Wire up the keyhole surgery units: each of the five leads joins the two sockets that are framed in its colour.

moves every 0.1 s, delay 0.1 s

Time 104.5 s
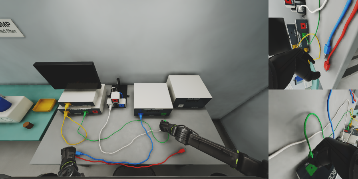C550 R553675322528558577410544500002t513528605i514548606m506538552r492536547l482535543e610603247 L403672274424564503496500400017t513481604i513440605m505464562r492466556l482467550e421605186 E500550

Rt501512496
hold
R500500500
R500499506499499500500
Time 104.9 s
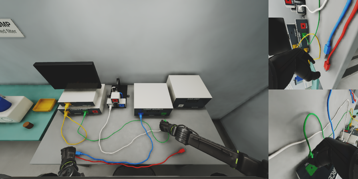C550 R553675322528558577410544500003t513528605i513549606m506538552r492536547l482535543e610603247 L403672274424564503496500400017t513481604i513440605m505464562r492466556l482467550e421605186 E500550

R500498513498498499500
R500497518497498499500
R500497518497498499500
R500498515
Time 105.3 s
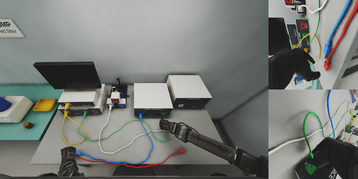C550 R553675325527559576411545498003t513528605i513549606m506538552r492536547l482535543e610602251 L403672274424564503496500400017t513481604i513440605m505464562r492466556l482467550e421605186 E500550

R500499512
R499500508
R500499507
R499499506
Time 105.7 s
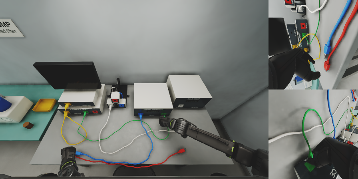C550 R553674330527560575411545496003t513528605i513549606m506538552r492536547l482535543e609601255 L403672274424564503496500400017t513481604i513440605m505464562r492466556l482467550e421605186 E500550

R499499506
R499500505
R500500504
Rt501513496i502486495
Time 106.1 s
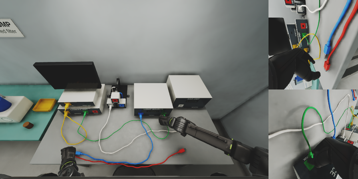C550 R553674332527560575411545496002t513528605i513549606m506538552r492536547l482535543e609602256 L403672274424564503496500400017t513481604i513440605m505464562r492466556l482467550e421605186 E500550

Rt501515495i503484494
Rt501517494i503482493
R500500502t501519493i504480491
Rt501521492i504478490
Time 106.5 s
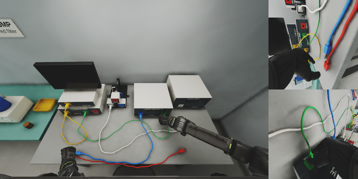C550 R553674332527560575411545496002t514528605i513548606m506538552r492536547l482535543e608602257 L403672274424564503496500400017t513481604i513440605m505464562r492466556l482467550e422605186 E500550

Rt502523490i505476488
R500499503t503531485i506470483
R501499506t504533483i507468481
R502498509i507468480
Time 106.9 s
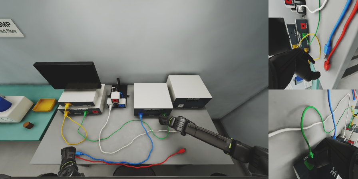C550 R553674333527560575411545496002t514529605i513548606m506538552r492536547l482535543e608602257 L403672274424564503496500400017t513481604i513440605m505464562r492466556l482467550e422605186 E500550

R502498510
R502497511
R503498511
R503498512
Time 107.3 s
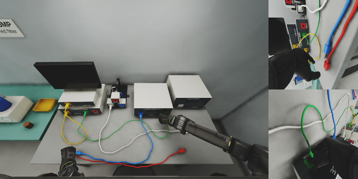C550 R553674335527560575411545495001t515529604i514548606m506538552r492536547l482535543e608601259 L403672274424564503496500400017t513481604i513440605m505464562r492466556l482467550e422605187 E500550

R503498512
R503498512
R503498512t501530484i507466479
R503499512t501531483
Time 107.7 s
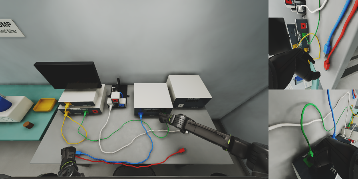C550 R554674336527561575411545495000t516531604i514549606m506538552r492536547l482535543e608601260 L403672274424565503496500400017t513481604i513440605m505464562r492466556l482467550e422605187 E500550

R502500512
R502500512
hold
hold
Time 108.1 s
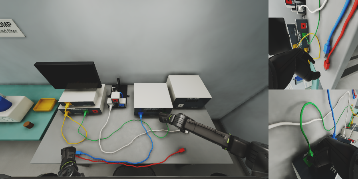C550 R553674337527561575411545495000t518531604i514550606m506538552r492536547l482535543e608601262 L403672275424564503496500400017t513481604i513440605m505464562r492466556l482467550e422605187 E500550

R502500506 L498509503
R501500501t499527486i506468482 L496517505
R501500499t499526488i506470484 L496523505500499500500
R500500497t498524489i505471485 L496525504
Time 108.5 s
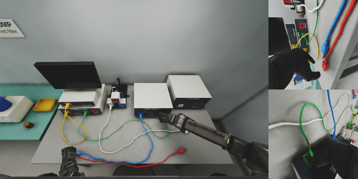C550 R553674336527560575411545495000t518531604i513550606m506538552r492536547l482535543e608601261 L402675275424564503496500400017t513481604i513440605m505464562r492466556l482467550e422606188 E500550

R500500497t498523489i505472486 L498522502
Rt499518493i504479491 L499518500t500497500i499501500
Rt500507498i501493498 L500512499t500495500i499504500
R500499500t501500500i500501500 L500508499e499502504
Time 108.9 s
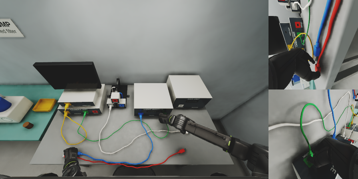C550 R553674335527560575411545496001t516530604i513550606m506538552r492536547l482535543e608601258 L401682275423564503497500400015t513480604i513440605m505464562r492466556l482467550e424610189 E500550

R500499499t501499500i500501500 L500504499t500496500i500504500
R500498498t501499500i500501500 Lt500496500i500505500
Rt500498499i500501499 Lt501496500
Rt500495500i500505499m500500501r500499501l500499501 Lt501495500i501506500
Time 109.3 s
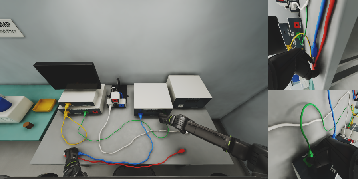C550 R553674335527560575411545496004t517528604i513553607m506538552r492536547l482535543e608601259 L401683275423564503497500400009t512475605i512444606m505464562r492466556l482467550e424610190 E500550

R499499499t498491500i500509498m500497503r500500503l500500502 Lt501495500i501507500
Rt497493500i500507499m500499505r500500504l500499503 Lt501499499i501504499
Rt497496500i500503500m500499506r500499502l501498505 Lt502491497i502511496m500500499r500500499l500500499
Rt497498500m499500505r500497504 Lt502483493i503519492m500500497r500500497l500500498
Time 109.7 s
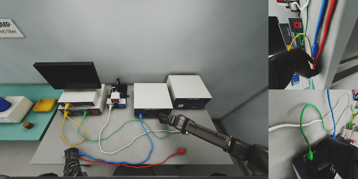C550 R553674335527560575411545496015t515520604i513560605m506536556r492536550l482535546e608601258 L401683275423564503497501400006t512473605i512445606m505464562r492466556l482467550e423610190 E500550

Ri500499500m499500505r500499504l500500502 Lt503478491i504523490
Ri500499500r500500504l500500502 Li504522491m500500497r500500498l500500498
Rr500500502 Lm500500497r500500498l501500498
Lt503480492r500500498
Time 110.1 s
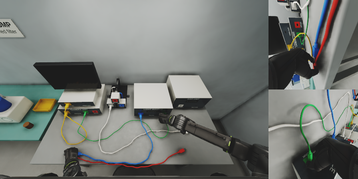C550 R553674335527560575411545496016t513519604i513560605m505536562r492534555l482533549e608601259 L401683275423564503497501400004t512471604i516447605m505463559r492466553l482467548e423610191 E500550

Lm500500497r500500498l500500498
hold
R498497497 L501500499t505480492m500500498r500500498l500500498
R496492490 L501493500m500500498r500500498
R493485482t500501500i500499500 L502483502499502500500
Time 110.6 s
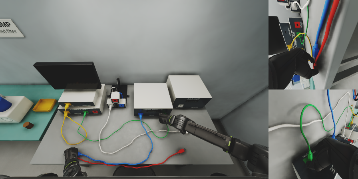C550 R553674334527560575411545496016t513519604i513560605m505536562r492534555l482533550e608601258 L401683275423564503497501400004t512471604i516447605m505463555r492466550l482467545e423610190 E500550

R490476473500502500500t500508499i500493499m500500499r500500499l500500499 L503469505499506500500t504481493i499520492m500499498r500499498l500499499
R488471468501506501500t500501500i500499500m500501500r499500500l501500500 L504460506500511500500t504488496i498514495l500499499
R488470469501512503500t500509498i501491498m500500499r500500499l500500499 L505456507500517500500t504491498i500510497l500499499
R490473474501518505500t500497501i500502501m500500501r500500501l500500501 L506458509500521500500t502489497i502512497r500499499e459467493
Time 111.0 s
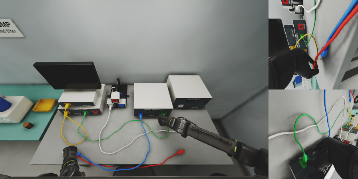C550 R551667327528560575411545498010t513523604i513556605m505536561r492534555l482533550e611600254 L402675276424564506492500400005t514472604i513447605m505463553r492466548l482466544e420607188 E500550

R495476479501522506500 L507464513500524500500t501486495i502514495e456468500
R502481483502524506500i499504501 L510471517500524500500t500483494i502516495r499499500e458472507
R508486486502525506500 L512480521500525500500t500481493i503518493e462478514
R514490488503525506500 L514487523501524500500t501480492i504520492e466484519
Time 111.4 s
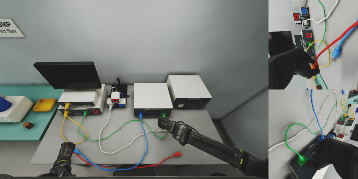C550 R549659320540561568410539517013t513521605i513558606m505536562r492534556l482533550e611602247 L405662281428564525468500405005t515472604i513447605m505462553r492465547l482465543e407596187 E500550

R517493490503525506500 L514494524501525500500t501479491i504521491e469488522
R518495492504524505500 L514499524500524500500
R519498494504524505500 L514504524500525500500i500522490
R519499495504524504500 L513506524500524500500
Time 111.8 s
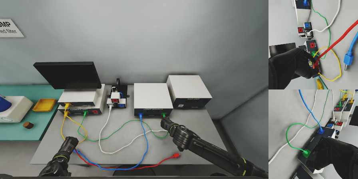C550 R554656316553563557416532543014t513521605i513558606m505536562r492534556l482533550e610604240 L410659289437564544443500418004t512471604i518447606m505462553r491464547l482465543e397592193 E500550

R519500496505524504500e492509488 L513508524500525500500t506480492
R519500497505524504500e491509489 L513507524500525500500i504521492r500499499
R519500498505524504500 L513508524500525500500
R519501497505524504500 L513508524500524499500
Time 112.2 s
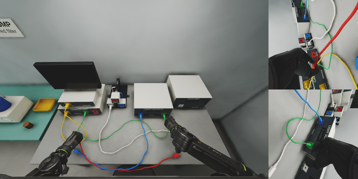C550 R561656314563564544429526566014t513521605i513558606m505536562r492534556l482533550e608607236 L415662298451564559423500437005t514472604i513447605m505462553r491464547l482465543e390591202 E500550

R519502497506524503500 L513508525500524499500
R519503497506524502500 L513508526500524499500
R519503498506524502500e474519482 L514509527500525500500i500522490
R519504498506525502500e465524476 L514510529500524500500
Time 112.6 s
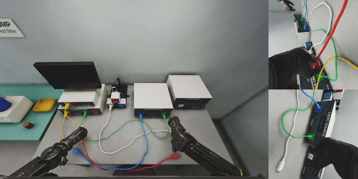C550 R567657313571564530448519584014t513521605i513558606m505536562r492534556l482533550e604610232 L419665306469564571408500460005t514472604i517447606m505462553r491464547l482465543e386593212 E500550

R519506497507525502500e456526472 L513511530500523500500
R520509496507524501500e451526473 L512512530500521500500
R520511496507524500500e446524476 L510513529499518500500
R519514496506524500500e444522482 L507514527499514500500
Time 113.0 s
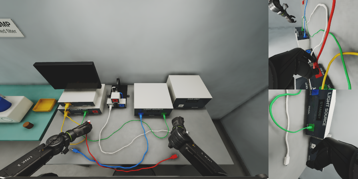C550 R574658312575565514473511596014t513521605i513558606m505536562r492534556l482533550e591618224 L424668316488564576401500485005t514472604i518448606m505462553r491464547l482465543e385597224 E500550

R517517497506523499500e444519489 L504514524
R514520498505521499500e450515496 L502513519t504479491
R511521498505518499500e461512502 Lt504480492i499520491
R510521498504515499500 L501503505t504487496i497514495
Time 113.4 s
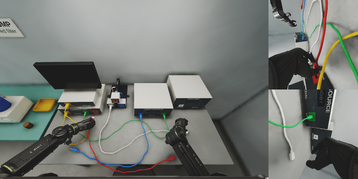C550 R580664311576564498499504600014t513521605i513558606m505536562r492534556l482533550e574625219 L426673324498564577400500497004t514472604i518448606m505462553r491464547l482465543e389602233 E500550

R509521498503511499500 Lt503491497i498510496
R508518498502507500500 Lt501490497i500509497
R505512498501504500500 Lt499490497
Lt498491497
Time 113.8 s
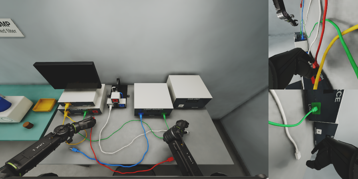C550 R583670310576564489513501599014t513521605i513558606m505536562r492534556l482533550e567627221 L426674326498564577400500497005t517472604i513447605m505462553r491464547l482465543e389603234 E500550

hold
hold
hold
hold
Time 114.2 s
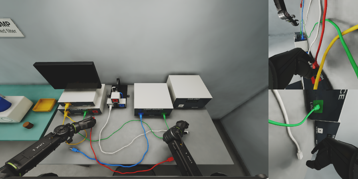C550 R583672310576564488515500599014t513521605i513558606m505536562r492534556l482533550e567627221 L426674326498564577400500497005t516473604i513447605m505462553r491464547l482465543e389603234 E500550

Lt498490497
R502500499
hold
hold
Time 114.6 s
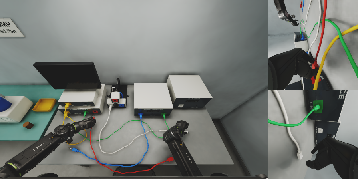C550 R583672310576564488515500599014t513521605i513558606m505536562r492534556l482533550e567627221 L426674326498564577400500497005t515473604i513447605m505462553r491464547l482465543e389603234 E500550

hold
L501500506499503503500
L501500513497506505500
L500500518497507506500
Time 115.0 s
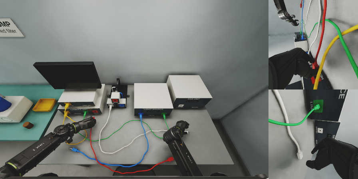C550 R584672310576564488515500599014t513521605i513558606m505536562r492534556l482533550e567627221 L426674326498564576400500497005t514472604i513447605m505462553r491464547l482465543e389603235 E500550

L500499518497506505500t499491497i502510497
L499499514t498489496i502513496
L500499511499501502500t498491497i502510497
L500499508
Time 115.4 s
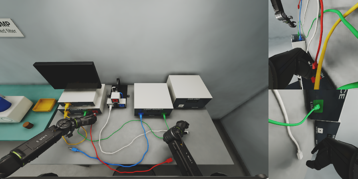C550 R584672310576564488515500599014t513521605i513558606m505536562r492534556l482533550e567627221 L426675332499567574400494504005t514472604i513447605m505462553r491464547l482465543e388601243 E500550

L501499506
L501499506t501491498
L501499505
L500499505
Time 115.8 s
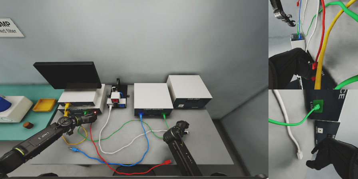C550 R584672310576564488515500599014t513521605i513558606m505536562r492534556l482533550e567627221 L426675334499567574400493504006t512473604i513447605m505462553r491464547l482465543e389601245 E500550

L500499505t500487496i501512496
L501499505t499485495i501514496
Lt500482494i502515495
Lt500480493i503517494
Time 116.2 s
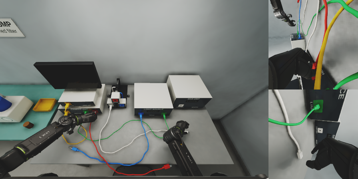C550 R584672310576564488515500599014t513521605i513558606m505536562r492534556l482533550e567627222 L426675336499567574400493505006t514473604i513448605m505462553r491464547l482465543e389601247 E500550

Lt500478491i503519492
Lt500478491i502520492
hold
Li504520492
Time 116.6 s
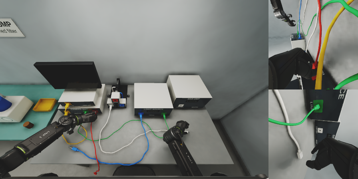C550 R584672310576564488515500599014t513521605i513558606m505536562r492534556l482533550e567627222 L426675336499567574400493505005t514473604i513448605m505462553r491464547l482465543e389601247 E500550

hold
hold
hold
hold
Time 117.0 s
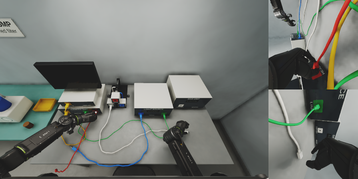C550 R584672310576564488515500599014t513521605i513558606m505536562r492534556l482533550e567627221 L426675336499567574400493504004t513472604i520448605m505462553r491464547l482465543e389601247 E500550

Lt503479492i497520491
hold
hold
Lt505479491
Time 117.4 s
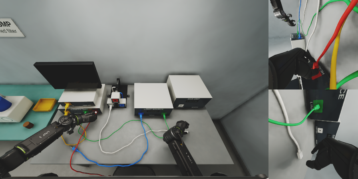C550 R584672310576564488515500599014t513521605i513558606m505536562r492534556l482533550e567627222 L426675336499567574400493504004t512472604i517448605m505462553r491464547l482465543e389601247 E500550

hold
L500499504
hold
hold
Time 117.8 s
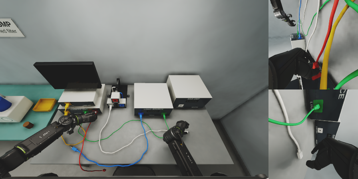C550 R584672310576564488515500599014t513521605i513558606m505536562r492534556l482533550e567627222 L426675336499567574400493505005t514472604i516448605m505462553r491464547l482465543e389601247 E500550

hold
hold
hold
hold
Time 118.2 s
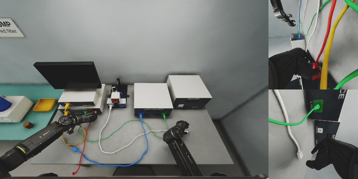C550 R584672310576564488515500599014t513521605i513558606m505536562r492534556l482533550e567627222 L426675336499567574400493505005t514472604i516448605m505462553r491464547l482465543e389601247 E500550

hold
hold
hold
hold
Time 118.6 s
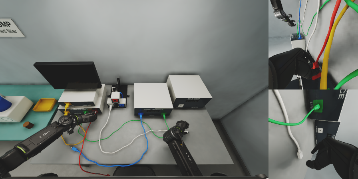C550 R584672310576564488515500599014t513521605i513558606m505536562r492534556l482533550e567627222 L426675336499567574400493505005t514472604i516448605m505462553r491464547l482465543e389601247 E500550

L500499496
L501499488
L501500480502497498500
L502500475503495495500t503481493i501517493
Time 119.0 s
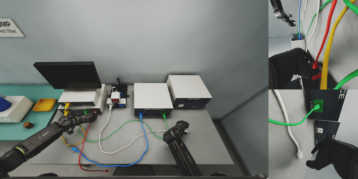C550 R584672310576564488515500599014t513521605i513558606m505536562r492534556l482533550e567627221 L426674334499567574400493504005t514472604i515448605m505462553r491464547l482465543e388601245 E500550

L502500475504494494500t502488496i499511496
L502499478503495494500t502490497i499509497
L501499486
Lt500490497
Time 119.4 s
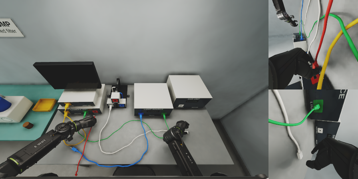C550 R584672310576564488515500599014t513521605i513558606m505536562r492534556l482533550e567627221 L427675327498565576400499499005t516472604i513447605m505462553r491464547l482465543e389602237 E500550

hold
L501500499t499490497
hold
hold
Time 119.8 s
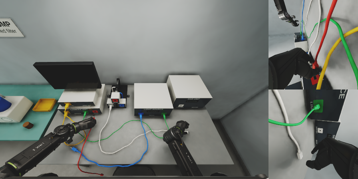C550 R584672310576564488515500599014t513521605i513558606m505536562r492534556l482533550e567627221 L427674325498565576400500498006t515473604i513447605m505462553r491464547l482465543e389603234 E500550

hold
hold
hold
hold
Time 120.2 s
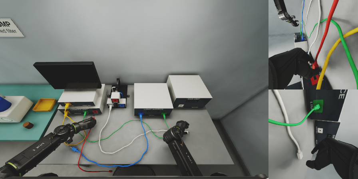C550 R584672310576564488515500599014t513521605i513558606m505536562r492534556l482533550e567627221 L427675325498564576400500498006t515473604i513447605m505462553r491464547l482465543e389603234 E500550

hold
hold
Lt499490497
hold
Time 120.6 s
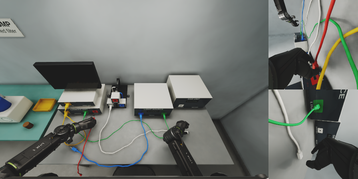C550 R584672310576564488515500599014t513521605i513558606m505536562r492534556l482533550e567627221 L427675325498564576400500498006t515473604i513447605m505462553r491464547l482465543e389603234 E500550

hold
hold
hold
hold
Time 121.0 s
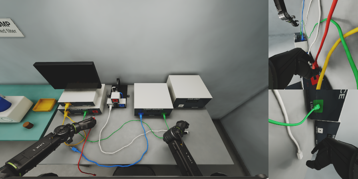C550 R584672310576564488515500599014t513521605i513558606m505536562r492534556l482533550e567627221 L427675325498564576400500498006t514473604i513447605m505462553r491464547l482465543e389603234 E500550

hold
hold
hold
hold
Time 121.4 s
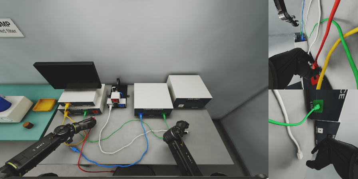C550 R584672310576564488515500599014t513521605i513558606m505536562r492534556l482533550e567627221 L427675325498564576400500498006t513473604i513447605m505462553r491464547l482465543e389603234 E500550

L501499501t499490497
L500499507499502503500
L499499515498503506500
L499499519498504507500
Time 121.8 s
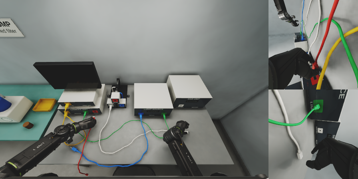C550 R584672310576564488515500599014t513521605i513558606m505536562r492534556l482533550e567627221 L427675326498565576400500498006t513473604i513447605m505462553r491464547l482465543e389602235 E500550

L498499520498504506500
L499499516i502510497
L499499512
L500499508
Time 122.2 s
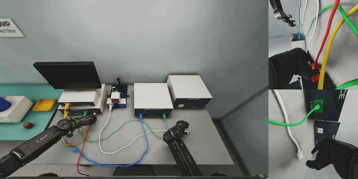C550 R584672310576564488515500599014t513521605i513558606m505536562r492534556l482533550e567627221 L426675332497566575400493502006t512473604i513447605m505462553r491464547l482465543e388600243 E500550

L501499506
L501499505
L501499505
L500499505t500489497i501511497
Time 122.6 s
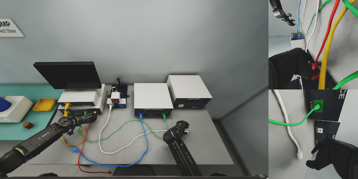C550 R584672310576564488515500599014t513521605i513558606m505536562r492534556l482533550e567627221 L426675335497566575400493503006t512473604i513447605m505462553r491464547l482465543e389601245 E500550

L501499506t500486496i501513496
Lt501484494i502515495
L501499505t501481493i502516494
Lt501479492i503518494
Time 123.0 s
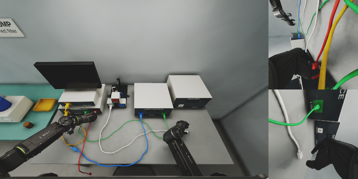C550 R584672310576564488515500599014t513521605i513558606m505536562r492534556l482533550e567627222 L426675336497567575400493503006t513473604i513448605m505462553r491464547l482465543e389601247 E500550

Lt501477491i503520492
hold
hold
Lt501478491
